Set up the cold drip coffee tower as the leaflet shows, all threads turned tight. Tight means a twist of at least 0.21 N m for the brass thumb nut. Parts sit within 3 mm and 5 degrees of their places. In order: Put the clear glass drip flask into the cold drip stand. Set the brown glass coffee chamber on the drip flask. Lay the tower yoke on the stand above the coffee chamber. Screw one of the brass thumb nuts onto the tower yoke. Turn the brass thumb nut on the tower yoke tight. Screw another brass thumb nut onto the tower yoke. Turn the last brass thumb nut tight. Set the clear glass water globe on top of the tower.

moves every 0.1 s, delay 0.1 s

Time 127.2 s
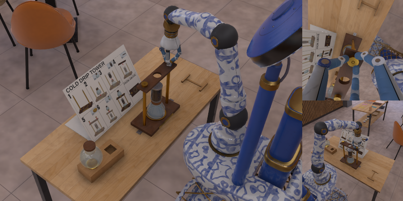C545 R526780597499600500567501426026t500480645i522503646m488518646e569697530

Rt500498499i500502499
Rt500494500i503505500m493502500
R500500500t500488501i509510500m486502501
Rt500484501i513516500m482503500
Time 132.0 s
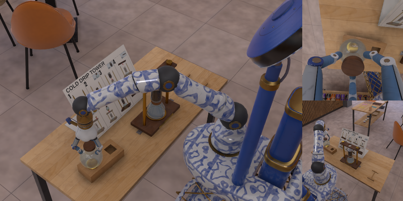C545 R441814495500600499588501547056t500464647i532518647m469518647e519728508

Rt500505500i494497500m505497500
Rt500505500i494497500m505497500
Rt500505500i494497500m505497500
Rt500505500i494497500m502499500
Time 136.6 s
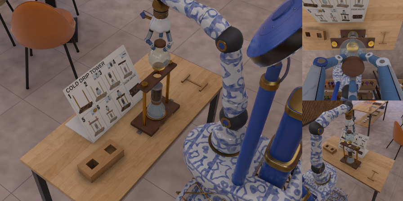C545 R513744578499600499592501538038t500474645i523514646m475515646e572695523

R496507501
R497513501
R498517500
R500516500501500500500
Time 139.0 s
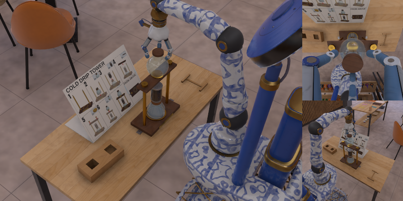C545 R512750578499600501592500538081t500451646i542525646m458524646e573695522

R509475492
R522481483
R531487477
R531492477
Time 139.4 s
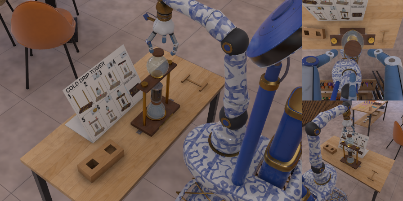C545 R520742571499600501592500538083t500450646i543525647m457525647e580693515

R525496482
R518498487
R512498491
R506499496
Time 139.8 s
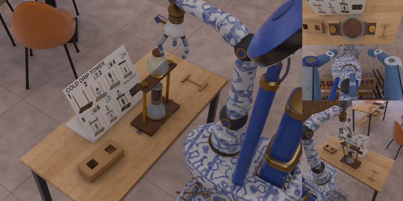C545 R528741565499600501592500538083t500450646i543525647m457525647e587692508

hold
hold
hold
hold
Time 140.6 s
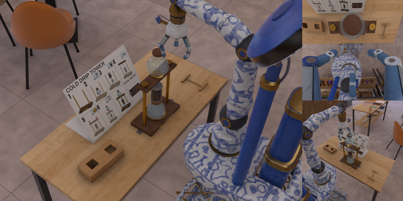C545 R529741565500600501592500538083t500450646i543525647m457525647e587692508

hold
hold
hold
hold
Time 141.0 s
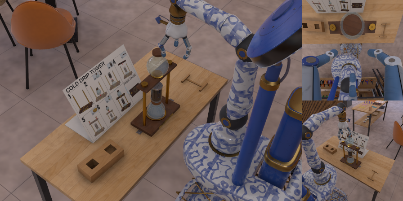C545 R529741565500600501592500538083t500450646i543525647m457525647e587692508

done
